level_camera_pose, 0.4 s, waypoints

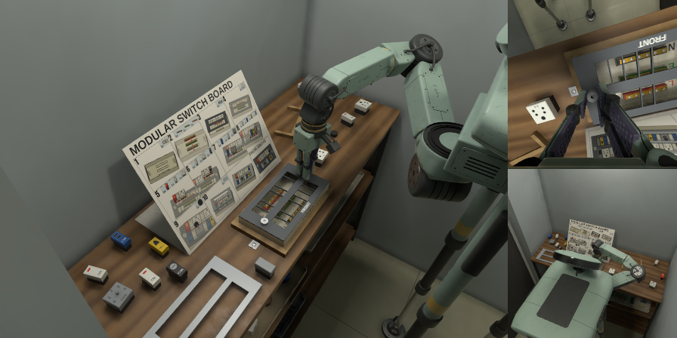R 156 699 740, 0 100 0, -77 0 -64, 17. Base. Camera 1566, 1 69 73, 100 -1 0
R539675435500600500423500436017 B500500500

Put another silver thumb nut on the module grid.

R539675435500600500402500519011
